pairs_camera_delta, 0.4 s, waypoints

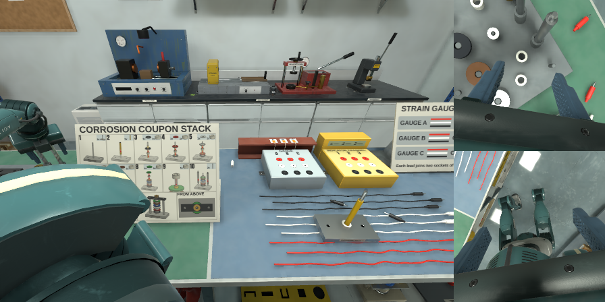R 292 12 75, 0 83 56, 72 39 -57, 110. L -621 15 649, -33 57 75, 69 -39 60, 65. Base. Head 44 34. Camera 501, 0 -83 -56

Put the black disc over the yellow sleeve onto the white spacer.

R: position x=+0 y=+0 z=+0 | L: position x=-115 y=+97 z=-33 rotation rx=+1.8 ry=-11.1 rz=-4.6 | base forward=+0 left=+0 turn_left=+0.0
